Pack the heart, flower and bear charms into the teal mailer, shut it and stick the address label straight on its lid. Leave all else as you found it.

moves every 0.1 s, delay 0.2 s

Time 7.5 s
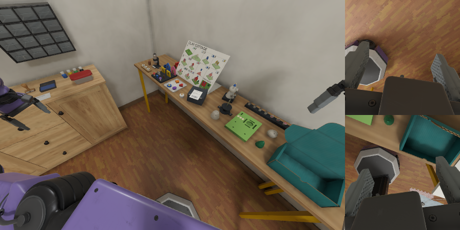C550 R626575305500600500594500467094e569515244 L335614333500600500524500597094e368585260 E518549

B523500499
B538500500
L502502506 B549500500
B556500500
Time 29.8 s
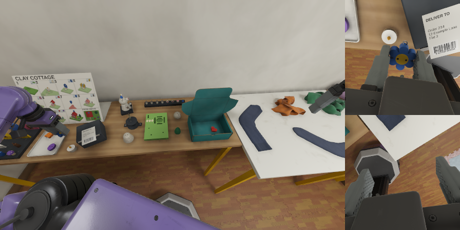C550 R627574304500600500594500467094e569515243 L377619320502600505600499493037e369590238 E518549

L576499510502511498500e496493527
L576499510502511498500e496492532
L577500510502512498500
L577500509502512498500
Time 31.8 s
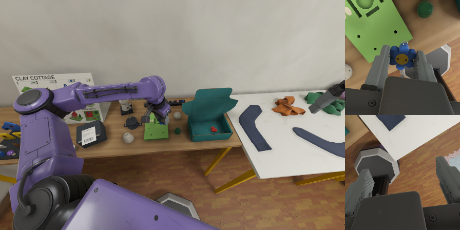C550 R627575304500600500594500467094e569515243 L495619334511599510577498436037e406566314 E518549

L576510510503512498500e568505522
L576511510503512498500e569509517
L576511510503511498500e571511512
L572512509503511498500
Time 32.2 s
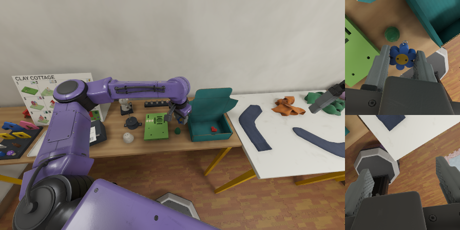C550 R627575304500600500594500467094e569515243 L515622337513599511569499428037e427567321 E518549

L553508507
L531505504
L513502502501502499500
hold
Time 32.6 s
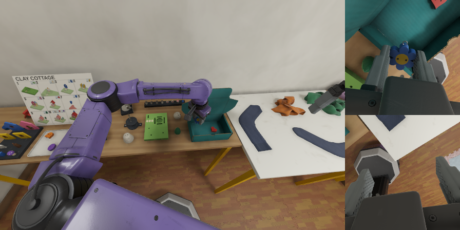C550 R626575304500600500594500467094e569515243 L535625339516598511561499421037e444570322 E518549

hold
hold
hold
hold
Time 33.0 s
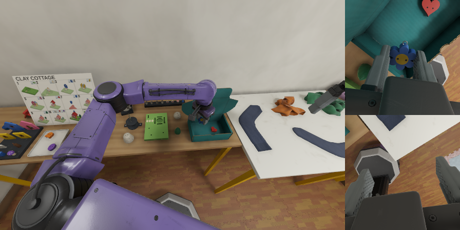C550 R627575304500600500594500467094e569515243 L537625339516598512560499420037e445570322 E518549

L522503503500503500500
L541506506501506500500e541509495
L542507505501506500500
hold
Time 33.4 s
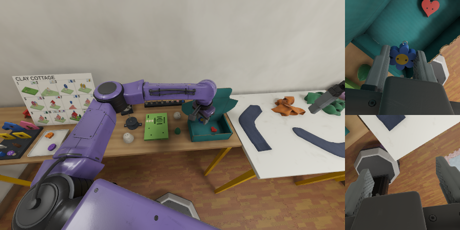C550 R627575304500600500594500467094e570515243 L540626340516598511559499419037e451570322 E518549

hold
hold
hold
hold
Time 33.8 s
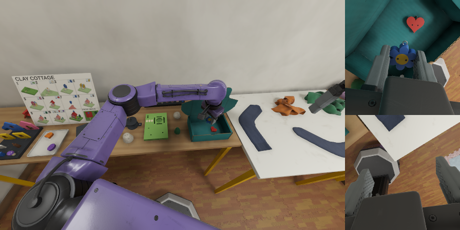C550 R626575304500600500594500467094e569515243 L549627341517598512556500417037e456572321 E518549

hold
hold
L501499500
L501499500
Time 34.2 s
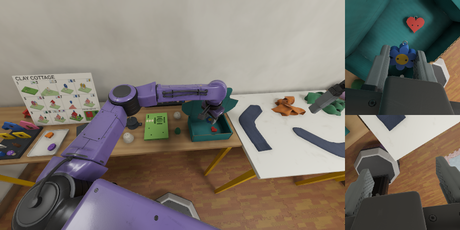C550 R627575304500600500594500467094e569515243 L549627341517598512556500417037e457572321 E518549

hold
L501500499
hold
hold
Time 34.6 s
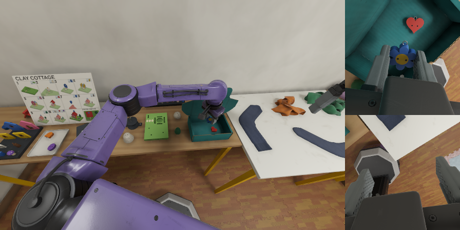C550 R627574304500600500594500467094e569515243 L549627341517598512556500417037e457572321 E518549

hold
L500521500
L501543500e502522501
L501559500e503532500
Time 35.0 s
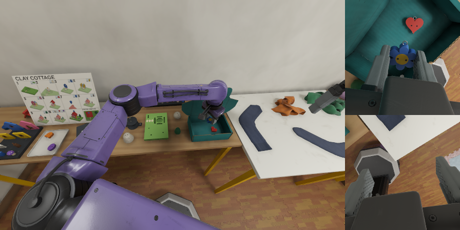C550 R627574304500600500594500467094e569515243 L549628341517598512556500417037e457572321 E518549

L501561500
L500552500
L499539500500500499512
L499523500
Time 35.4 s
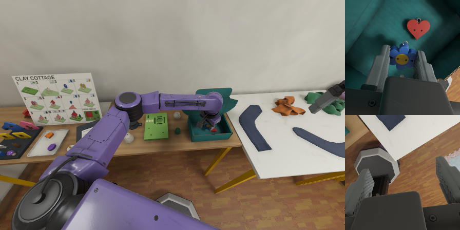C550 R627575304500600500594500467094e569515243 L550648341517598511556500417039e458581320 E518549

hold
hold
L500501500
hold
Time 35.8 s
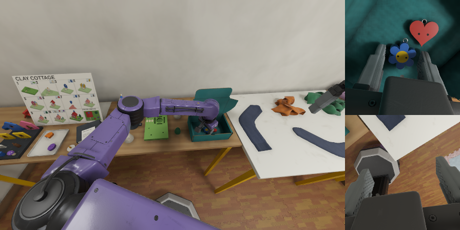C550 R627575304500600500594500467094e569515243 L549652341517598511556500417049e458584320 E518549

hold
L500476500e498491501
Re500500500 L499453500e496478502
L490435500500499500500e487468504
L478434498500498501500e477464504
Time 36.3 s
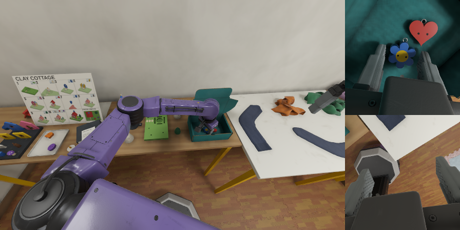C550 R627575304500600500594500467094e569515243 L549647341518598511556499417049e458582320 E518549

Re500501500 L460444498499495501500e461469505
L444457497499493501500e447474504
L432468498498492501500e436479501
L426474497498491502500e433484497
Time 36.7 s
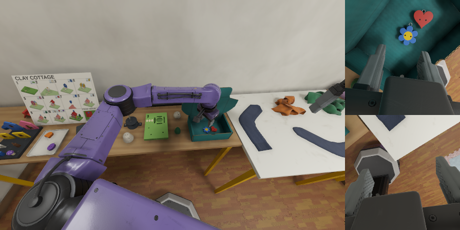C550 R627574304500600500594500467094e569515243 L537627341517598512560500420049e447572322 E518549

L424477497497491502500
L424478496497491502500
L424481496498491502500e432491481
L423484496498491502500e433496476
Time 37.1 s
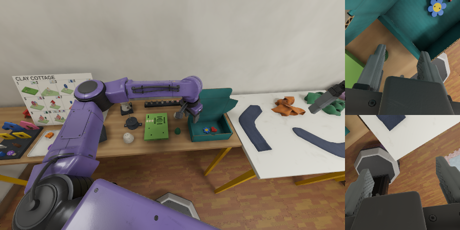C550 R627575304500600500594500467094e569515243 L517620340515598512566499425049e426567321 E518549

L422487496497491502500e433500471
L421489496497491502500e437503467
L420493496497491502500e438508462
L421496496497490502500
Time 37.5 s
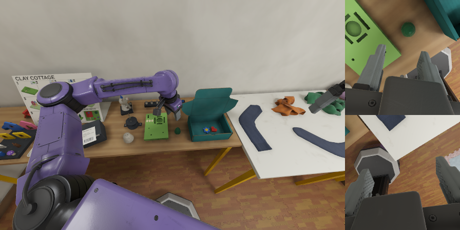C550 R627574304500600500594500467094e569515243 L493615340513599511573498432049e405566313 E518549

L421499496498490502500
L421500496498490502500
L420501496498491502500
L420500496497491501500
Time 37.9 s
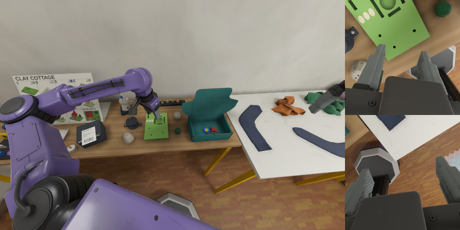C550 R627575304500600500594500467094e569515243 L468614339510599510580498440049e387569300 E518549

L420501496497491501500
L421501496497491501500
L421501496497491502500
L421501496498491502500
